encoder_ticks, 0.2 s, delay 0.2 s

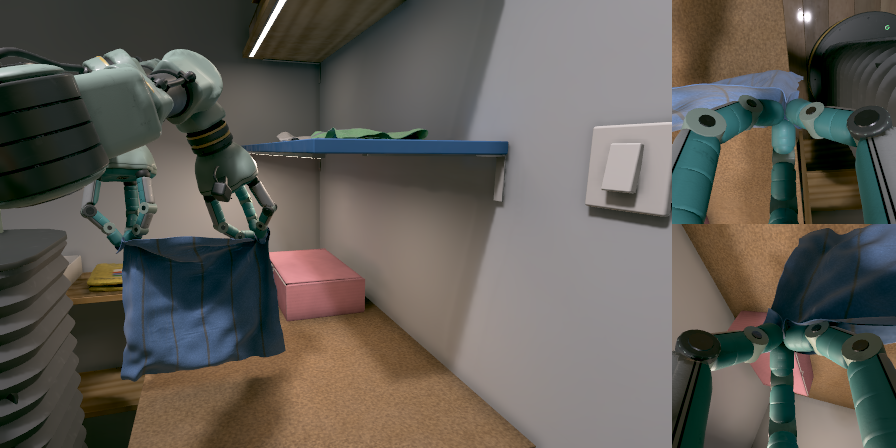R joints 97 41 -78 111 -127 100 80, 541 -134 256, 38 23 -89, -74 66 -14, 1, tips 0 -10 143, 6 5 143, -7 2 143. L joints 117 3 -94 106 -91 80 -78, 353 -131 257, 2 -24 -97, -92 -38 8, 3, tips 0 10 144, 7 -5 143, -8 -5 143. Torso joints 309. Base. Camera 458 -804 385, 31 94 -17, 95 -31 1
3155,2513,1163,3307,607,3186,2957,1,0,-10,143,6,5,143,-7,2,143,3382,2078,982,3253,1016,2953,1160,3,0,10,144,7,-5,143,-8,-5,143,309,0,0,2048

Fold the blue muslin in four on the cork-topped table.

3133,2502,1158,3330,582,3175,2993,8,0,6,134,-13,-8,127,14,-8,127,3373,2097,976,3302,998,2936,1197,9,0,-7,133,-13,8,127,13,7,127,309,0,0,2048
